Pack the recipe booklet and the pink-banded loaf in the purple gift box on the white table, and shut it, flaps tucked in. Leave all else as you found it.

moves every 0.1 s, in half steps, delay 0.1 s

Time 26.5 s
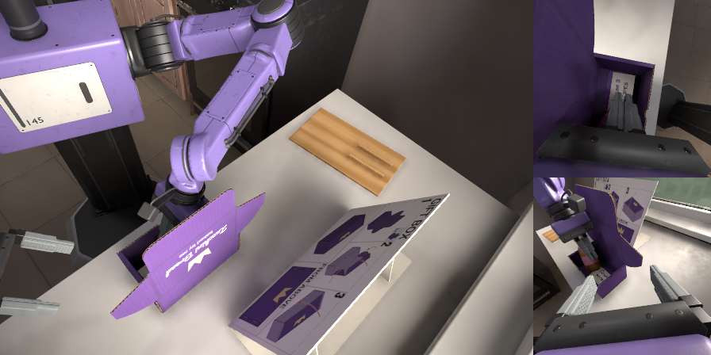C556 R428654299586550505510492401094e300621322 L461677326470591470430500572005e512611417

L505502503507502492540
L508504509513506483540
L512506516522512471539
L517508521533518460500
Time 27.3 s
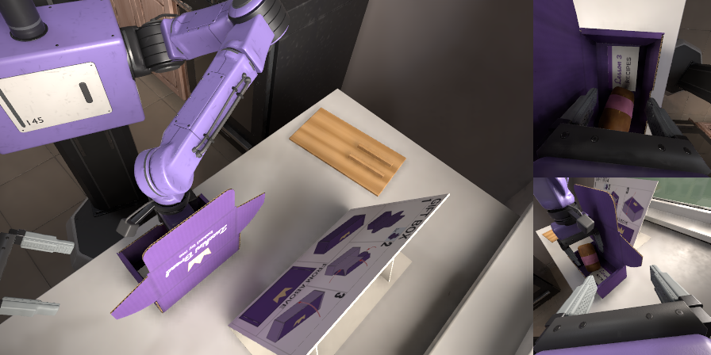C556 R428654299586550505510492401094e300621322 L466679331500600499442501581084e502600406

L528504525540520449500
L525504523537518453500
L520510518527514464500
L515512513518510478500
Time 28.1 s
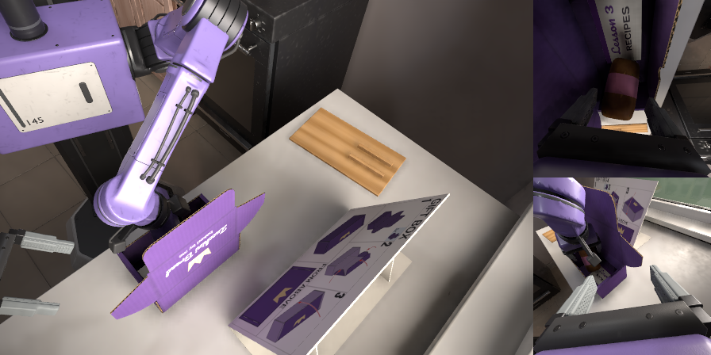C556 R428654299586550505510492401094e300621322 L472681337537590524454495589084e483592391

hold
L503518504503502495497
L508536507504504491496
L515554511504504491497
L521556514
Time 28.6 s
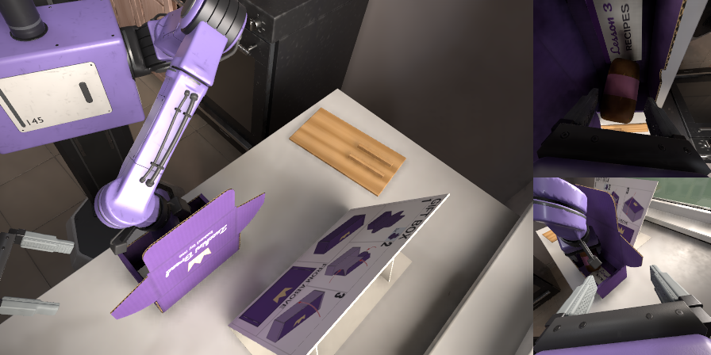C556 R428654299586550505510492401094e300621322 L472684337539588525455495589080e483593389

L522552516
L519540512
L514532509500500500500
L512524508
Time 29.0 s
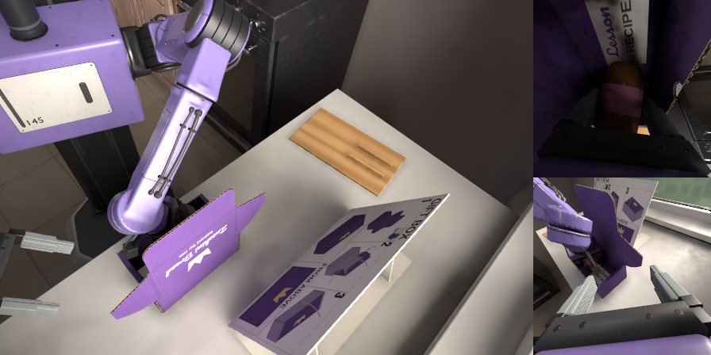C556 R428654299586550505510492401094e300621322 L476693340542587525456495590078e484597387

L507516505
hold
hold
hold
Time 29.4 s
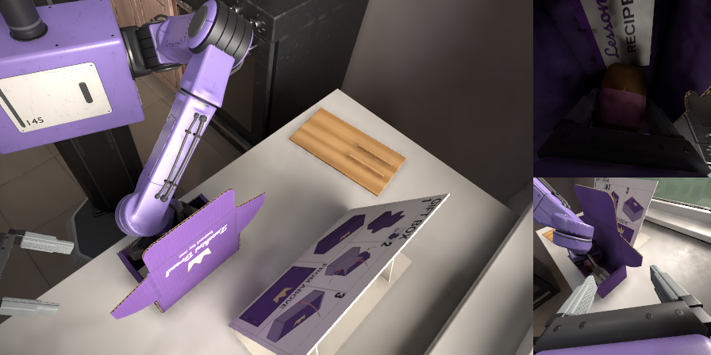C556 R428654299586550505510492401094e300621322 L478697341542587525456495589078e486598386

L500500500500500500497
L500500500500500500496
L500500502500500500497
hold
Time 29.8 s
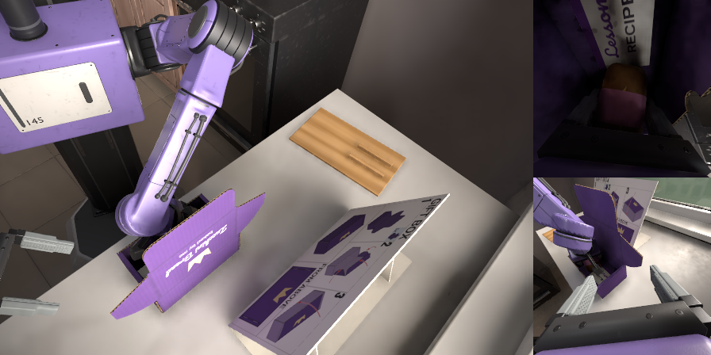C556 R428654299586550505510492401094e300621322 L478697340542587525456495590074e486599386

L500498500500500500497
hold
L500500500500500500497
hold
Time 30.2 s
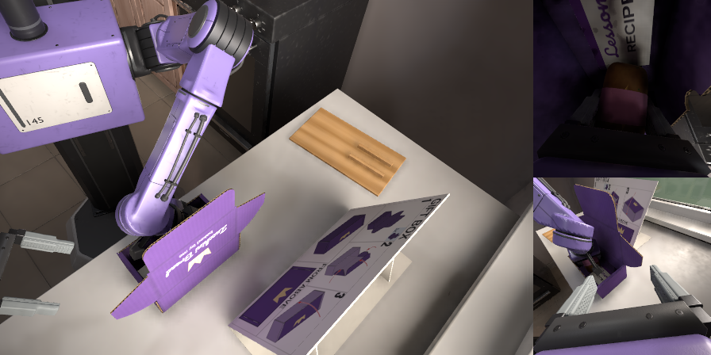C556 R428654299586550505510492401094e300621322 L478696341542587525456495589069e486598386

hold
L500500500500500500497
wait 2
L498498498498500500497
L492490491493496508500
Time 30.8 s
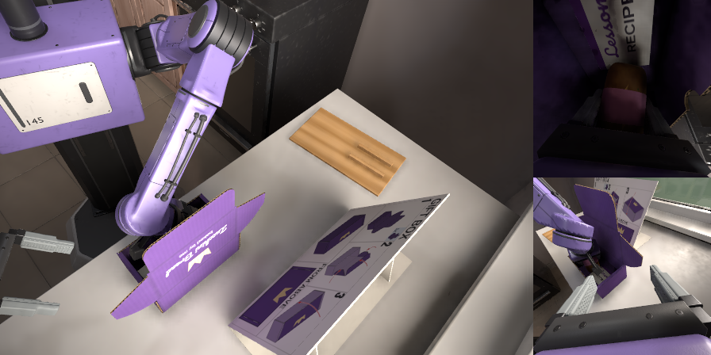C556 R428654299586550505510492401094e300621322 L478696341542587525456495590065e486598386

L482482483489492517500
L475480477481486528500e533500532
L470486476477484536500e547510539
L470494474472482541497
